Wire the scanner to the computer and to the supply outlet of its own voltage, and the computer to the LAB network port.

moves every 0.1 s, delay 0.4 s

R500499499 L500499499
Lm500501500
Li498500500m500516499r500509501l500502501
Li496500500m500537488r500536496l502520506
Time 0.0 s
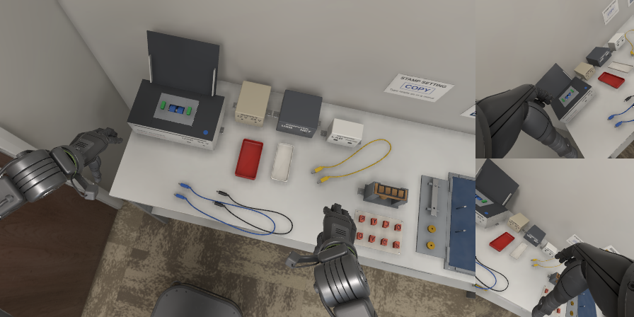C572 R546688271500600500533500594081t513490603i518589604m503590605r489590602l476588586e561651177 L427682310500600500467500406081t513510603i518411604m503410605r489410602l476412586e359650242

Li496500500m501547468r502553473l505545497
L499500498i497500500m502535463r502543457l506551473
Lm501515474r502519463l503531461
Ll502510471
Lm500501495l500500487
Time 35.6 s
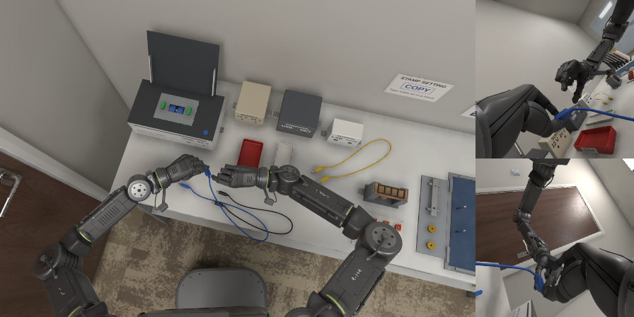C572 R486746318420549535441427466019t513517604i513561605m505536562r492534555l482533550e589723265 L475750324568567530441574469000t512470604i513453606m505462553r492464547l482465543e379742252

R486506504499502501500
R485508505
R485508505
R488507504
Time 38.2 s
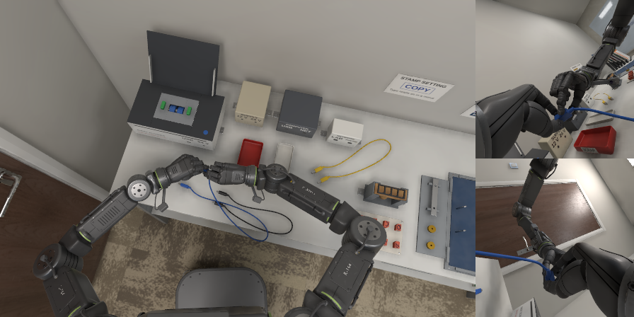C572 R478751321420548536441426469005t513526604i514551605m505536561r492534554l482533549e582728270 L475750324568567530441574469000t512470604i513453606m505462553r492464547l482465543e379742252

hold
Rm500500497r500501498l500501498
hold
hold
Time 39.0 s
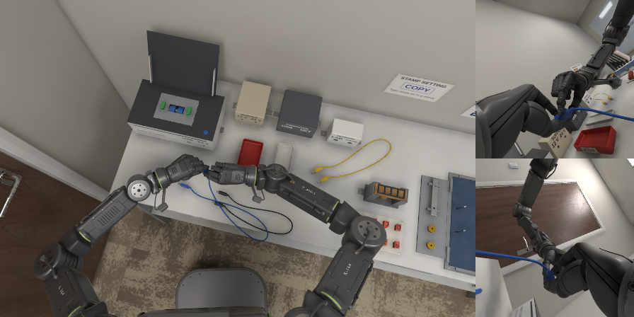C572 R478751321420548536441426469004t513527604i513551605m505537554r492535548l482534544e582728270 L475750324568567530441574469000t512470604i513453606m505462553r492464547l482465543e379742252

Rt502521492i504481492r500501499 Lt500502500i500498500
Lt500502500i499497500
Lt500507500i499492499m500501504r500501503l500500502
Lt500505500i499493499l500501503
Lt501502500i500496499m500502504r500502506l500502505
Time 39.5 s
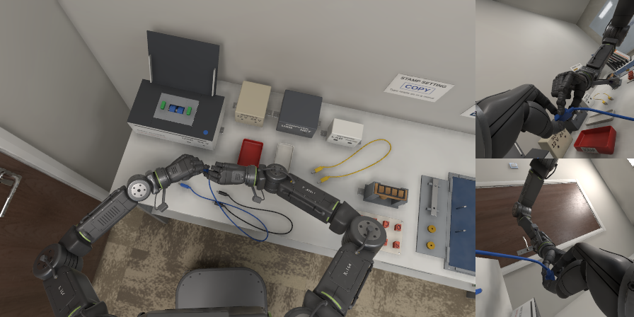C572 R478751321420548536441426469005t513527604i513551605m505538553r492535548l482535543e582728270 L475750324568567530441574469003t512473605i513451606m505462553r492464547l482465543e379742252

Li500499500m500500505r500500503
Lt500499500r500500503l500500502
Lm500499504r500500502l500500501
L499497498l500500501
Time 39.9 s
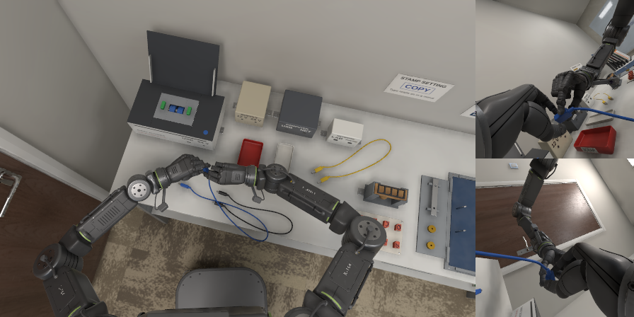C572 R478751321420548536441426469005t513527604i513551605m505538553r492536547l482535543e582728270 L475750324568567530441574469011t512478605i513444605m506464556r492465550l482466545e379742252

L496495497r500500502
L491490495r500500501l501500501
L485485492
R499502500500502498500 L480482492502501501500r500501501
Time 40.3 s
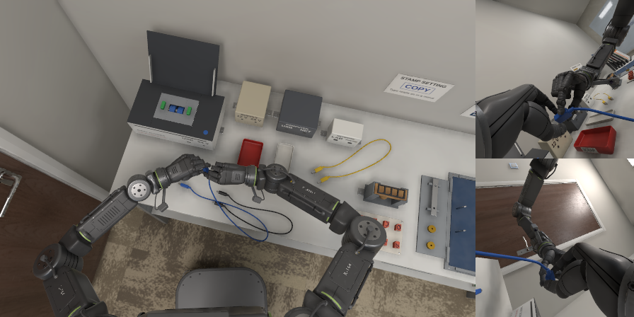C572 R478751321420548536441426469005t513527604i513551605m505538553r492536547l482535543e582728270 L475750324568567530441574469011t512477605i513444605m506464561r492466554l482467548e379742252

R498506502501505494500 L476483495506502503500l500500501
R493511504501508488500 L473488502512503507500
R486515507501511483500 L470492509518505510500
R480517509501513480500 L469497515522506513500e499500498
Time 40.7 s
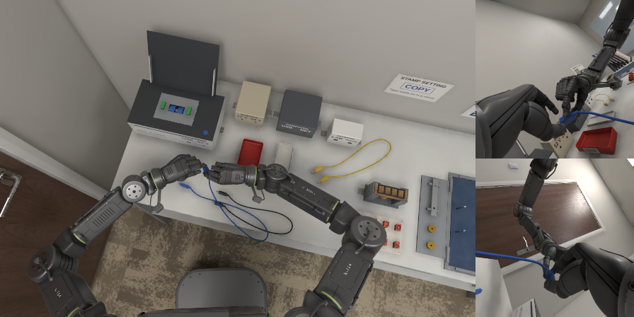C572 R478751321420549536441426469005t513527604i513551605m505538553r492536547l482535543e582728270 L470746323568567530440574469011t512477605i513444605m506463562r492466555l482467549e375739250

R476518510501514479500 L469501518524506514500
R475517511501514479500 L471504520525506515500
R475517511501514479500 L473506520526506515500
R476517512501514479500 L474507521526506516500
